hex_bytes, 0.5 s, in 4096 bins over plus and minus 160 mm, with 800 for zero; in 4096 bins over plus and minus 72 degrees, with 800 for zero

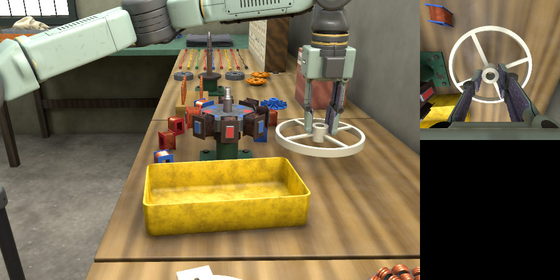R 215 247 679, 0 100 0, 100 0 1, 31. Base. Camera 328, 0 38 92, 100 1 0

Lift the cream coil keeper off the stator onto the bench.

7FD7FE9DD806802803D15800800800
